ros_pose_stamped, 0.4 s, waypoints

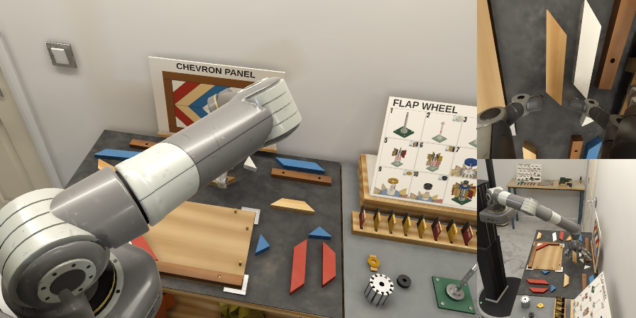R 694 31 892, 7 2 -100, 97 22 7, 40, tips 0 -33 158, 30 124 157, 0 30 160, -30 125 157. Base. Camera -117 -325 1794, 68 26 -69, 38 -92 3
pose: {position: {x: 0.6940, y: 0.0305, z: 0.8925}, orientation: {x: 0.626, y: 0.779, z: 0.029, w: 0.022}}
gripper: {position: 0.0400}
thumb: {thumb_x: 0.0000, thumb_y: -0.0328, thumb_z: 0.1584}
index: {index_x: 0.0303, index_y: 0.1244, index_z: 0.1569}
middle: {middle_x: 0.0000, middle_y: 0.0304, middle_z: 0.1604}
ring: {ring_x: -0.0303, ring_y: 0.1247, ring_z: 0.1570}
base: {forward: 0.0000, left: 0.0000, turn_left: 0.000}

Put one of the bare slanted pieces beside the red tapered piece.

pose: {position: {x: 0.6805, y: 0.0834, z: 0.8891}, orientation: {x: 0.622, y: 0.782, z: 0.027, w: 0.019}}
gripper: {position: 0.0398}
thumb: {thumb_x: 0.0000, thumb_y: -0.0327, thumb_z: 0.1584}
index: {index_x: 0.0303, index_y: 0.1247, index_z: 0.1565}
middle: {middle_x: 0.0000, middle_y: 0.0300, middle_z: 0.1603}
ring: {ring_x: -0.0303, ring_y: 0.1249, ring_z: 0.1566}
base: {forward: 0.0002, left: 0.0000, turn_left: 0.000}
